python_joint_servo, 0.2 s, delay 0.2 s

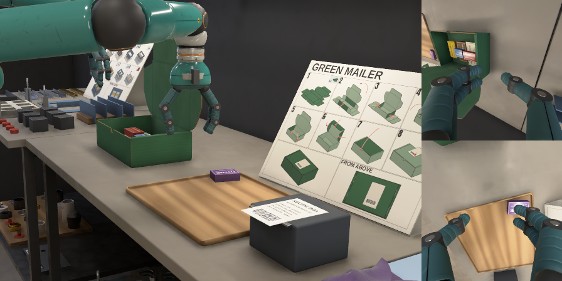R joints 94 66 -73 88 97 -89 55, 529 -261 124, 0 0 -100, 98 -21 0, 71, tips 0 -45 146, 12 43 147, -12 43 147. L joints 112 80 -103 88 138 -65 -75, 518 256 175, 5 -50 -86, 6 87 -50, 30, tips 0 24 146, 12 -23 147, -12 -23 147. Torso joints 467. Base. Camera -77 -1351 385, 50 83 -23, 86 -52 1
right.servo_j([1.648, 1.146, -1.283, 1.527, 1.698, -1.560, 0.959])
right.gripper.move(0.071)
right.move_thumb(0.000, -0.045, 0.146)
right.move_index(0.012, 0.043, 0.147)
right.move_middle(-0.012, 0.043, 0.147)
left.servo_j([1.957, 1.400, -1.791, 1.542, 2.407, -1.126, -1.310])
left.gripper.move(0.030)
left.move_thumb(0.000, 0.024, 0.146)
left.move_index(0.012, -0.023, 0.147)
left.move_middle(-0.012, -0.023, 0.147)
torso.move(0.467)
base.move(0.000, 0.000, 0.000)

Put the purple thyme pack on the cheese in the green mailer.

right.servo_j([1.667, 1.021, -1.283, 1.128, 1.665, -1.599, 0.719])
right.gripper.move(0.078)
right.move_thumb(0.000, -0.048, 0.146)
right.move_index(0.012, 0.046, 0.147)
right.move_middle(-0.012, 0.046, 0.147)
left.servo_j([1.958, 1.402, -1.792, 1.545, 2.406, -1.125, -1.309])
